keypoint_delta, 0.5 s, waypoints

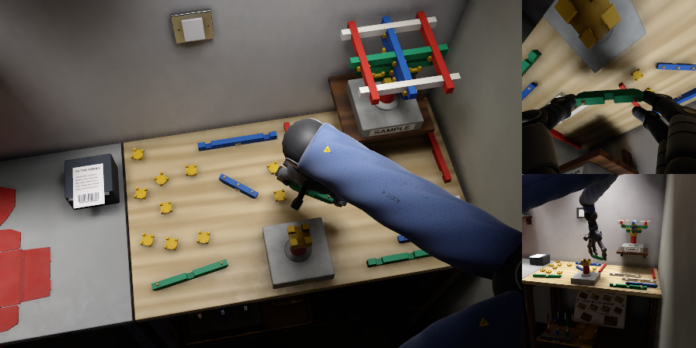R 107 1195 597, 10 97 24, -86 -4 52, 101, tips 0 -65 177, 15 63 178, -15 52 178. Base. Camera 1343, -1 88 47, 100 1 0

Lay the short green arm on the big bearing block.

R484465425481499544480502460t500506500i500489500m500500500 B500500500
